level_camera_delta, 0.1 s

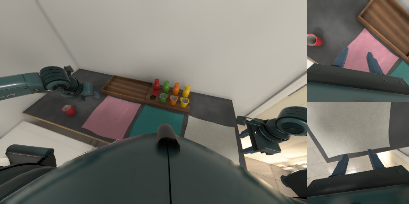R 383 452 132, 2 100 1, 29 -2 96, 56. L -318 395 347, -6 90 43, 99 -1 15, 52. Base. Head 6 52. Camera 528, 0 78 62, 100 0 0

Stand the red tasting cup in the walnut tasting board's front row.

R500500500 L453502491500493500500 B500500500
